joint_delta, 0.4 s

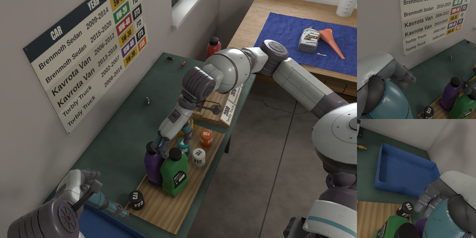R joints 135 23 -74 104 -87 71 -165, 648 160 280, 0 0 -100, 36 93 0, 72, tips 21 12 153, 30 104 155, 6 105 154. L joints 133 74 -49 87 -66 100 -156, 618 476 467, -19 -48 -86, -97 24 8, 119, tips 21 14 152, 30 -130 154, 6 -130 154. Torso joints 281. Camera 250 640 1132, 41 -52 -75, -82 -58 -4

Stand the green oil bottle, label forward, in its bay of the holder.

R490504495510484489510490t500505500i500495500m500495500
